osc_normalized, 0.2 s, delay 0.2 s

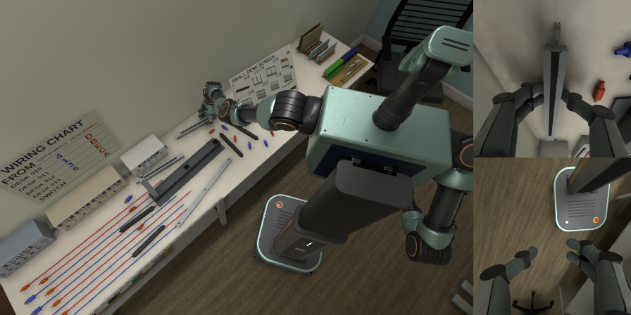R 130 -256 33, -5 4 -100, 2 100 4, 45, tips 0 -31 145, 12 30 146, -12 30 146. L 335 663 20, -22 22 -95, -64 -76 -2, 20, tips 0 20 145, 12 -17 146, -12 -17 147. Base. Camera -419 256 1271, 42 12 -90, 28 -96 0

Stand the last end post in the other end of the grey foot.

[0.000, 0.000, 0.000, 0.000, 0.000, 0.000, 0.29, 0.000, 0.000, 0.000, 0.000, 0.000, 0.000, 0.000, 0.000, 0.000, 0.000, -0.003, 0.016, 0.000, 0.000, 0.000, 0.95, 0.000, 0.000, 0.000, 0.000, 0.000, 0.000, 0.000, 0.000, 0.000, 0.000, 0.000, 0.000]
